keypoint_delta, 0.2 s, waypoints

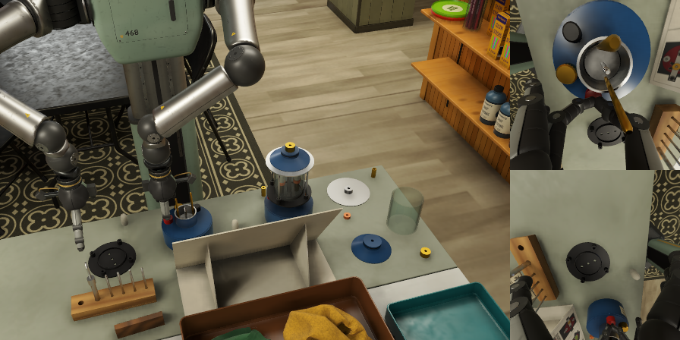R -494 1012 1025, 0 100 0, -20 0 98, 126, tips 0 -98 129, 23 101 129, 0 101 129, -23 101 129. L -279 1054 1100, 0 100 -2, 18 -2 -98, 0, tips 0 7 141, 23 -85 142, 0 -5 143, -23 -79 145. Base. Camera 1146, -1 63 78, 100 2 0

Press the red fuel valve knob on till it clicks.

R500500500t500496496i500501499m500501498r500501499 L500510503499500498498499507t500487493i500496497m500522487r500502501 B500500500
